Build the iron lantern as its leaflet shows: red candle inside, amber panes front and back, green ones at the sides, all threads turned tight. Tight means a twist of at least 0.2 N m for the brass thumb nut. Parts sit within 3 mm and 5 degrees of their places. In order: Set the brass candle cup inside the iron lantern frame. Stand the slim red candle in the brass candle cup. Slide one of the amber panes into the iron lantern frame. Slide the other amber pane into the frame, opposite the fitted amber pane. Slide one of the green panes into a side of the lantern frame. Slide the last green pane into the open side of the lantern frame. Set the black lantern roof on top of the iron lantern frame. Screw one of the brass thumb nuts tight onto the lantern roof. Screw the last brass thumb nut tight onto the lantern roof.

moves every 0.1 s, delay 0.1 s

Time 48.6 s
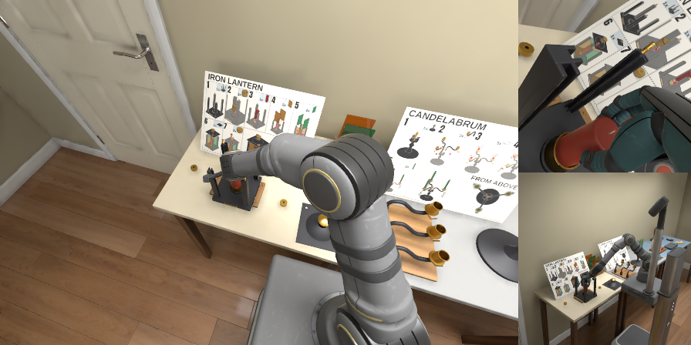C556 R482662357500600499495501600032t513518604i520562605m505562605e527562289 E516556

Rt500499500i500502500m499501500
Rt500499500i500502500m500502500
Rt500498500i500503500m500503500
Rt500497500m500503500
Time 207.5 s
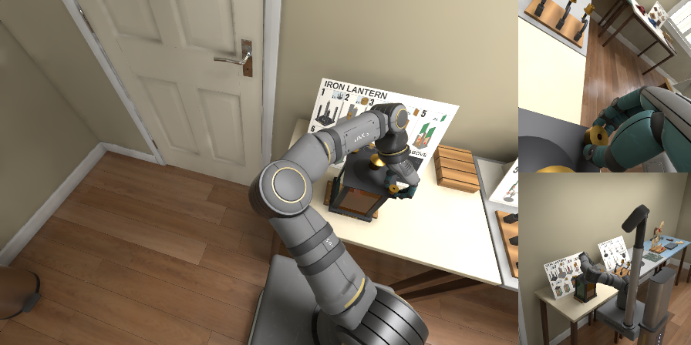C556 R590638329500600500561500421019t514524604i520556605m506554605e509586297 E516556

R501501500499532500500t499499500i501500500m500501500e529494514
R500501500500517500500t500499500i500502500m500502500
R500500501500508500500t500499500i500502500m500503500
Rt500498500i500503500m500503500
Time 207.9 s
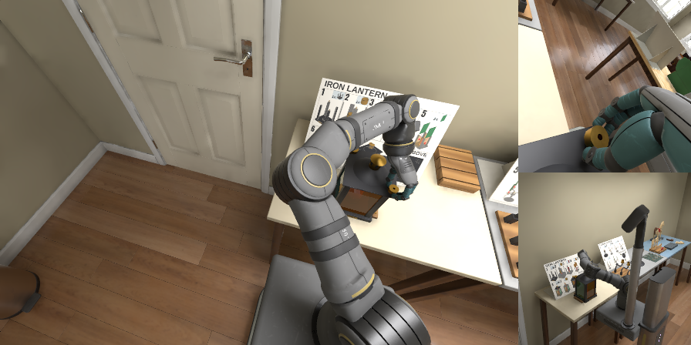C556 R590638329501600500529500404023t513522604i520557605m506556605e519585303 E516556

Rt500495500i500505500m500505500
Ri500504500
hold
R501500499500498500500
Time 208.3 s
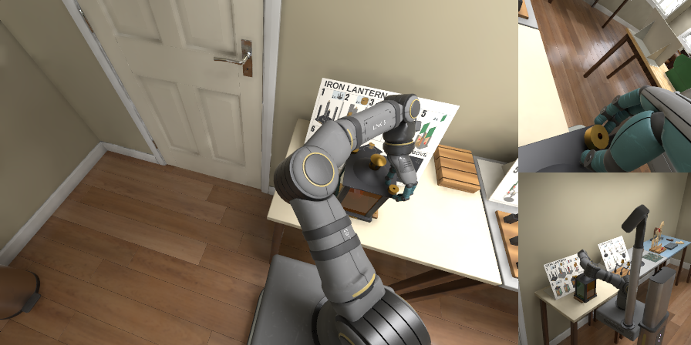C556 R590638329500600500528499404031t513518604i520562605m506561605e520585304 E516556

R502499499500491501500
R502499499500479501500
R502499499501461501500
R501499500501445500500
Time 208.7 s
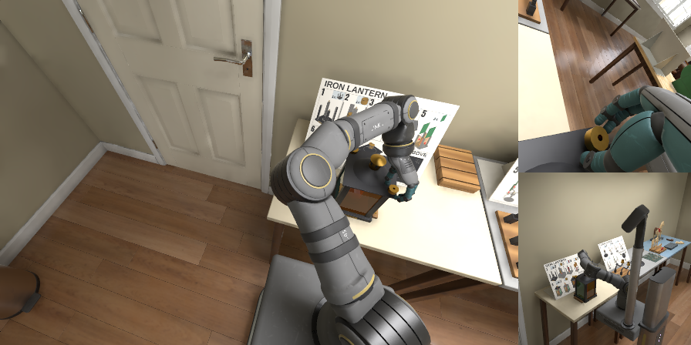C556 R590638329500600500540500408033t513517604i520562605m506562605e519584302 E516556

R500499500500435500500
R500499500500431499500
R501500499499430499500
R501500499500430499500
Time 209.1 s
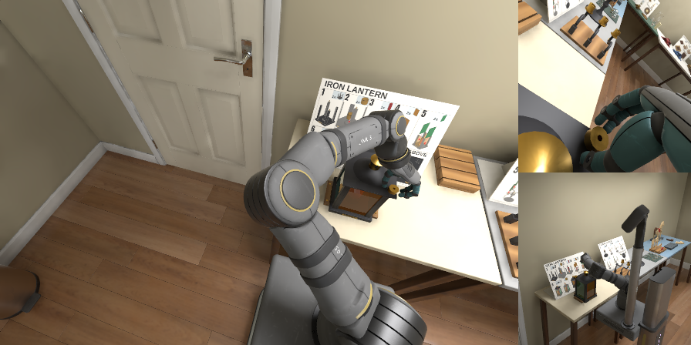C556 R591638329499600500590501457033t513517604i520562605m506562605e509576290 E516556

R501500500500430499500
R501500500500431499500
R501500501500435499500
R500501501500439499500
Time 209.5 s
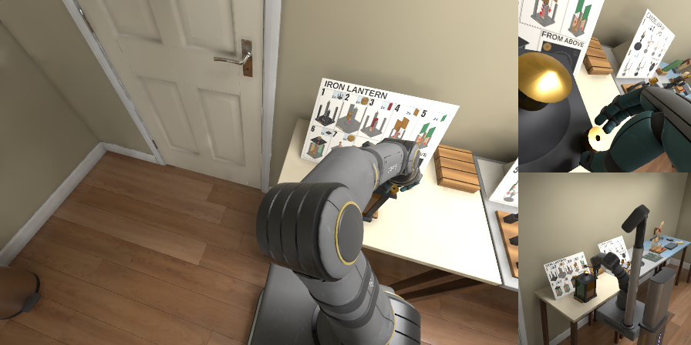C556 R591637329500600500594500533033t513517604i520562605m506562605e514558272 E516556

R500502501500446500500e578468454
R501504500500453500500
R501505499499459500500
R501505498498462500500
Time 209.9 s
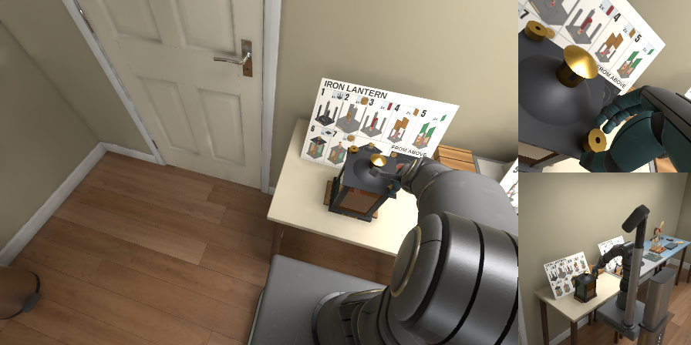C556 R590637329499600501559500581033t513517604i520562605m506562605e537546255 E516556

R502503499499458499500
R502500500500452499500
R502499502502446499500
R502498502502439500500
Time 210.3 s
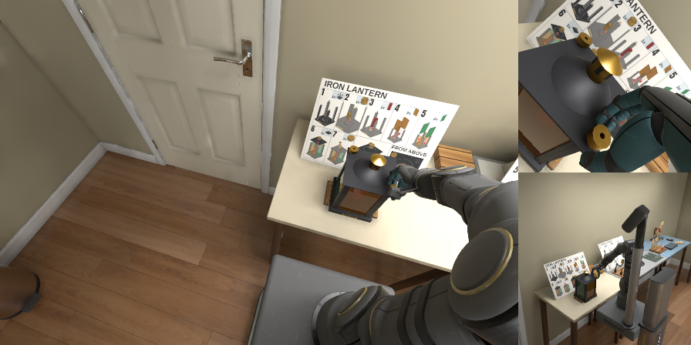C556 R590639328500600498515502599033t513517604i520562605m506562605e549545254 E516556

R501499502502434500500
R502499501501431500500
R501500500500430500500
R501500499500430500500
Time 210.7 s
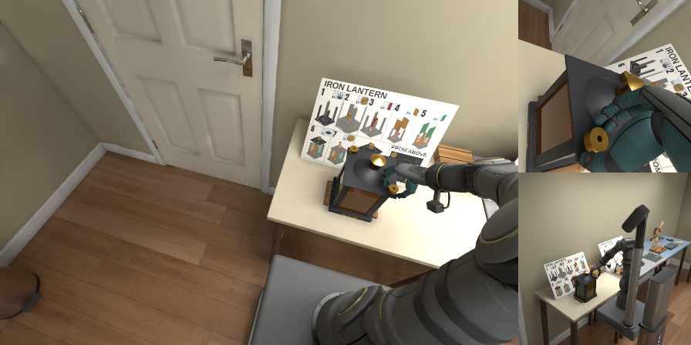C556 R590638329501600500453500588033t513517604i520562605m506562605e560547261 E516556

R501500499500430500500t500505500i500496500m500496500e538523530
R501500499500430501500i500495500
R501500499500447501500t500505500i500495500m500496500
R500500500499487501500t500504500i500495500m500496500
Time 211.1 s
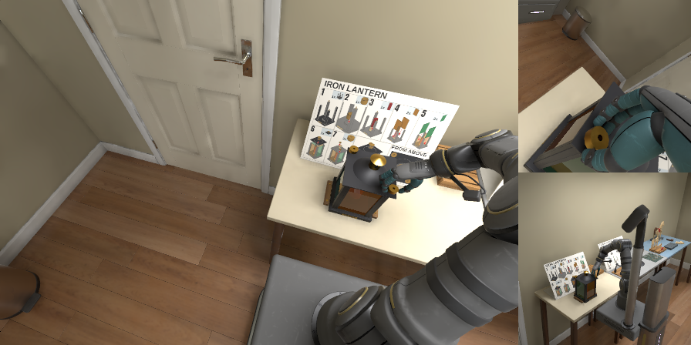C556 R590638329500600501402500520025t513521604i520558605m506558605e572554271 E516556

R500500500499528500500t500505499i499498499m500498499
R500499500500556500500t501517495i499492498m499493497
R500499500500567500500t503528489i498487496m499488495
R500499500500571500500t505528488i498486496m499488495
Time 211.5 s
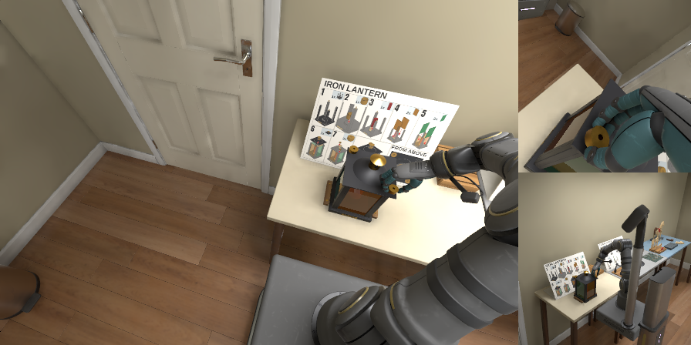C556 R590638329500600500410500543019t511524604i520555605m505555604e572553270 E516556

R500499500500571500500t505527489m500488496
R500499500500572500500t505524491i498488496m500490497
R500499500500570500500t503521492i498490496m500492497
R500499500500565500500t503518494i498492498m500494498
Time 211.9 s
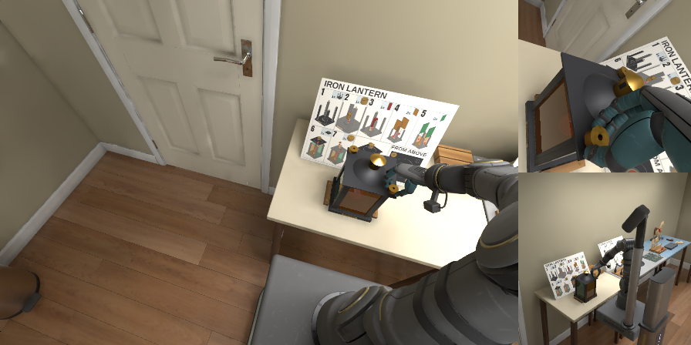C556 R590638329500600499459501591018t512524604i520554605m505554604e559547260 E516556

R500500499500560500500t502514496i499494498m500496498
R500500500501552500500t502510497i499495499m500497499
R500499500501545499500t502508498i499495499e473499496
R500498501501539499500t502508498i499493499m500495499
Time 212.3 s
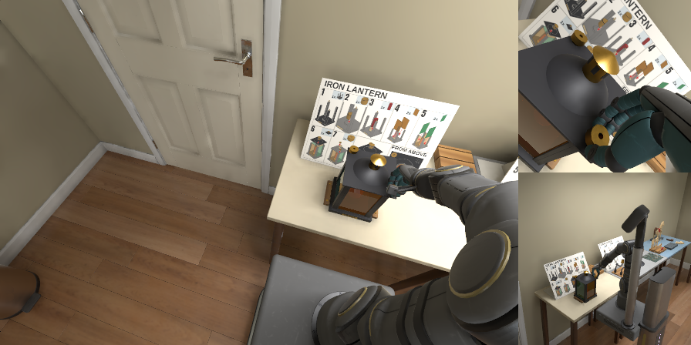C556 R591638328499600499533501594019t512525604i520556605m505556605e548545253 E516556

R501498502501537499500t502511497i499491498m500493498
R500498502501541500500t502513496
R501499501501548500500t502512497i499493498m500494498
R501500501500556500500t502511497m500495498
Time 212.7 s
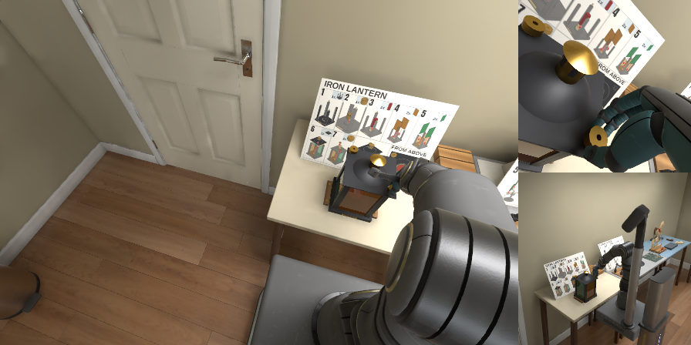C556 R590638329500600500570500571019t512524604i521555606m506555605e537546256 E516556

R501502501499563500500t503510497i499495498m499496498e426550556
R501502500499568500500t503509498m499497499
R500502500500571500500i499496499
R500501500500571500500t502512497
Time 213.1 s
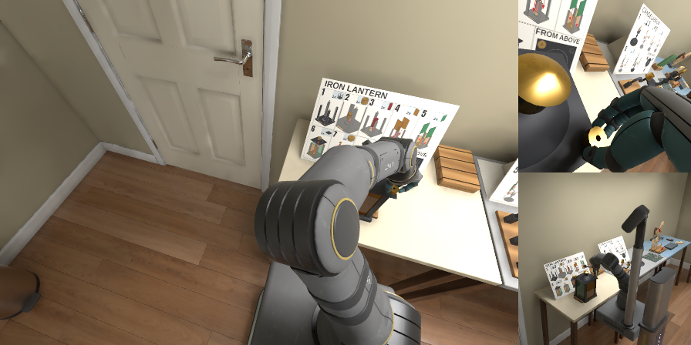C556 R591638329500600499600500509020t513522605i520554605m505554605e513559273 E516556

R500501501501571500500t502514496i499495499
R500501501500571501500
R501501500500572501500t502512497
R501500500500566501500t502507498i499497499m500498499
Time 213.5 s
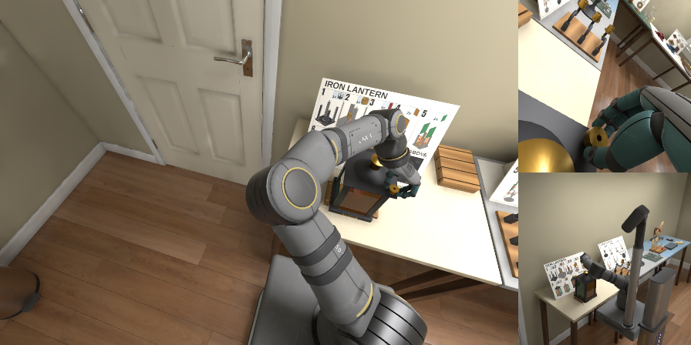C556 R591638329500600500576500435019t512523604i520554605m505554605e510576291 E516556

R501500500500550500500t501501500i500499500m500499500
R500500500500532500500t501500500i500501500m500501500
R500499501501517501500t501499500i500502500m500502500
Rt501499500i500503500m500503500
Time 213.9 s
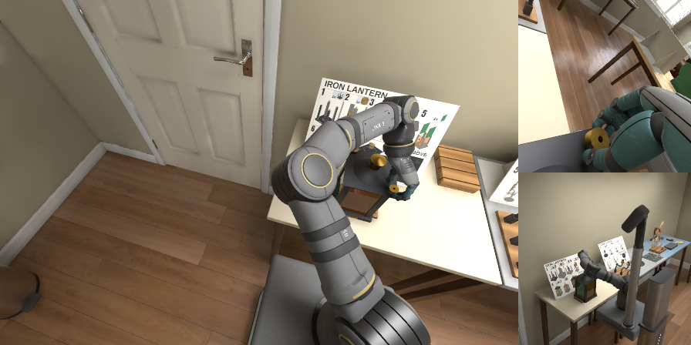C556 R591639328501600499532499405022t511520605i520555605m505555605e519584303 E516556

R500498501t501499500i500504500m500503500
Rt501496500i500506500m500506500
hold
Rt500498500
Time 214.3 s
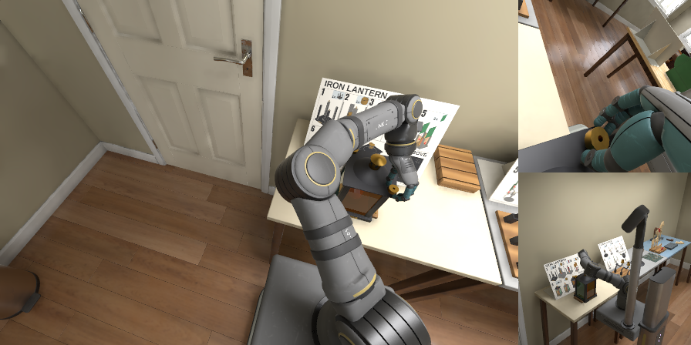C556 R591638329500600500528500404030t512518605i520560605m505560605e521584304 E516556

R500499500500497500500
R500499500500490500500
R500499501500477500500m501500501
R500499500500459500500
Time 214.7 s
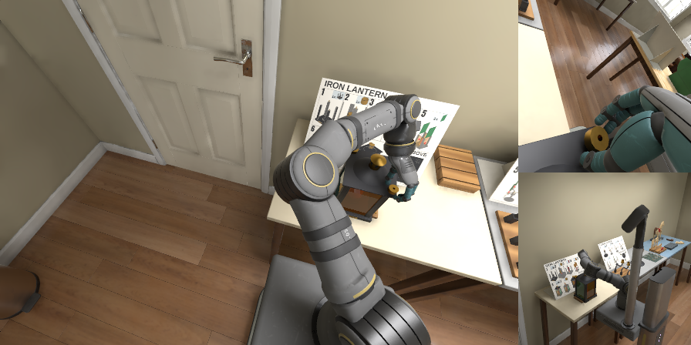C556 R590638329500600500533500406033t513516605i520562605m505562605e520584303 E516556

R500499500500444499500
R500499500500435499500e468469454
R500499500500431499500
R500500500499430500500
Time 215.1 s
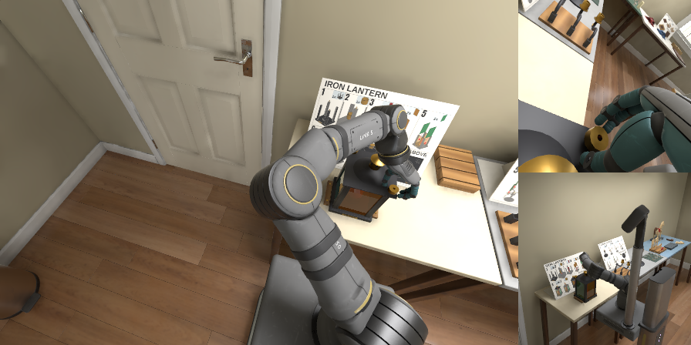C556 R591638329500600501581501442033t513516605i520562605m506562606e511578294 E516556

R501500500499430499500
R501500500500430499500
R501500500500431499500
R500500500500436499500
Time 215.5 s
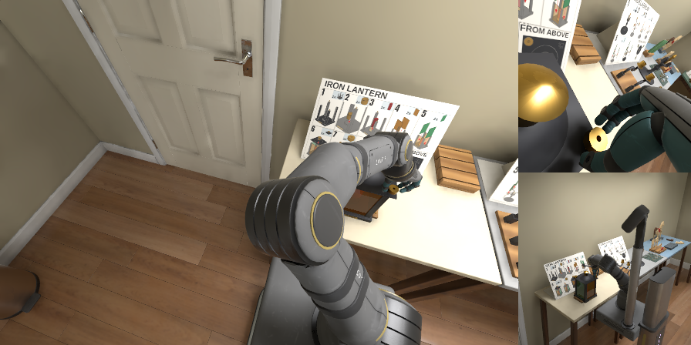C556 R591638329500600500599500517033t513517605i520562605m506562606e511562276 E516556

R500501501500441500500
R500502501500448500500e574471457
R501504500500455500500
R502504499500461500500
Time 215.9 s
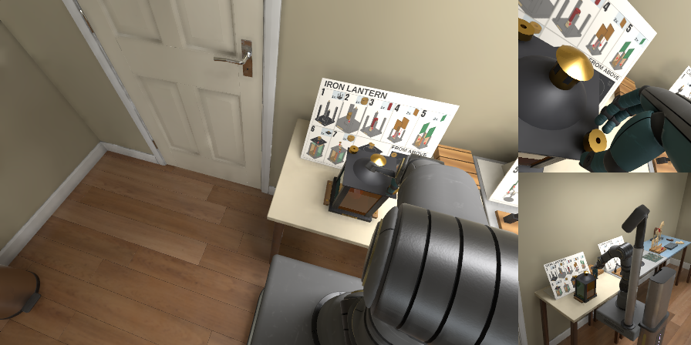C556 R590637329500600500568500573033t513517605i520562605m506562606e533547258 E516556

R502504498499463500500
R502503499499459499500
R501501500500453499500
R501499502501447499500
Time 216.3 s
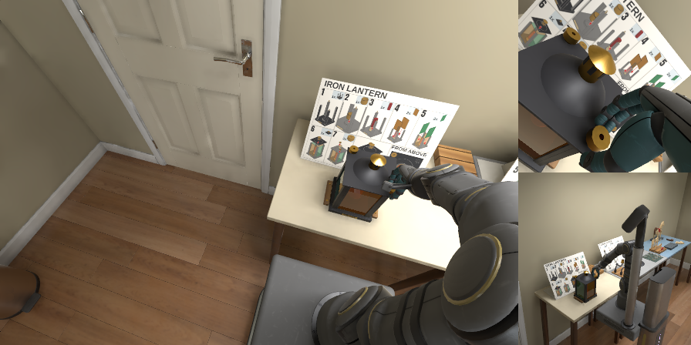C556 R590639328499600499530502595033t513517605i520562605m506562606e547545253 E516556

R502498502502440500500
R502499502502435500500
R502499501501431500500
R501500500501430500500
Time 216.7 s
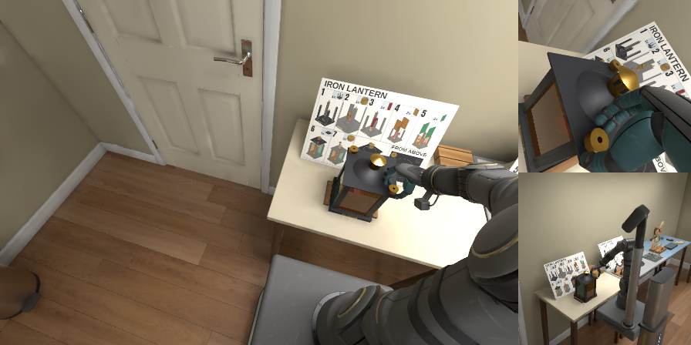C556 R590638329500600500464500593033t513517605i520562605m506562606e556546259 E516556

R501500499500429500500e542520531
R501500499500430500500t500505500i500497500m500495500
R501500499500430500500t500506500i500496500m500494500
R501500499499443501500i500496501m500494500
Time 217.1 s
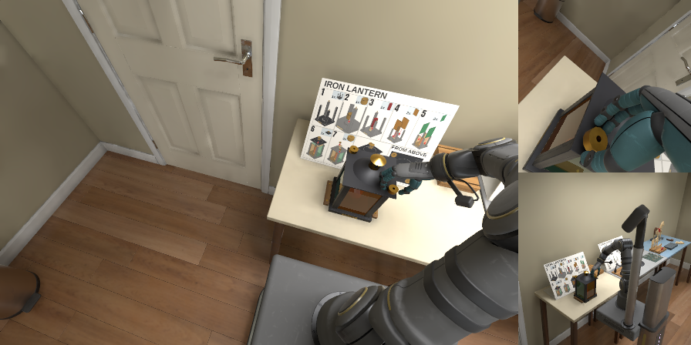C556 R590638329501600501408500540029t513519605i520560605m506559606e569552269 E516556

R500500500499483501500t500505500i500496501
R500500500499525500500t500502500i500499500
R499499500500554500500t501511497i499496498m499494497
R500499499500566500500t502516495i499494498m499492497
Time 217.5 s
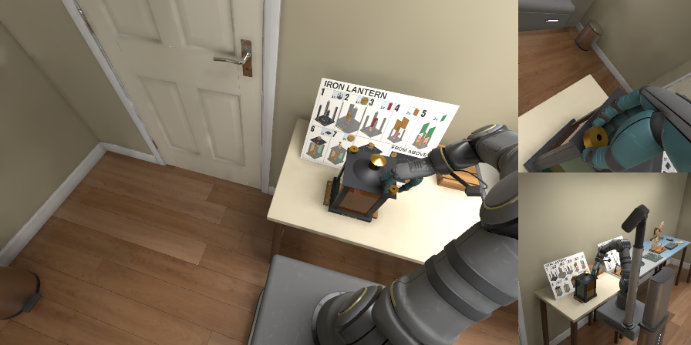C556 R590638329500600500403500524022t512522605i520556606m506556606e574555273 E516556

R500499500500571500500
R499499500500572500500t503516495
R499499500501573500500i499495498m500494497
R499499500501571500500
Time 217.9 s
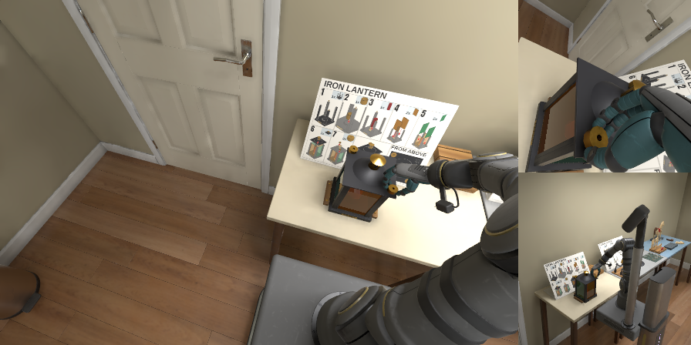C556 R590638329501600499448501585019t511523604i520555605m505554605e563548264 E516556

R500499500501565500500t503514496i499497499m500495498
R500500499500560500500t504515495
R500499499500553500500i500496499m500494498
R499499500501546500500e473499494
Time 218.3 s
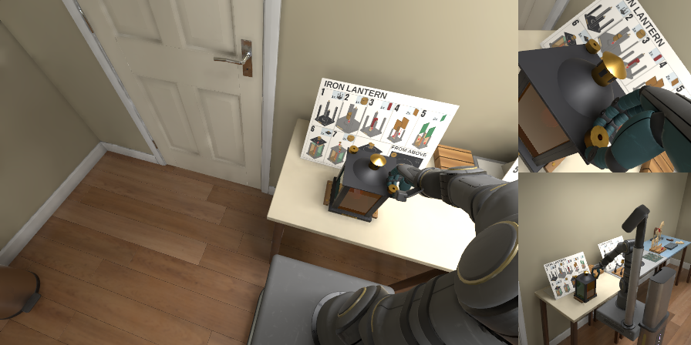C556 R590639329500600499517501599019t511524604i519556605m505555605e551545255 E516556

R499498502502540500500i499493498m500492497
R499498502502537500500t503514496m500491497
R499498502501540500500e454508521
R500498502500547499500
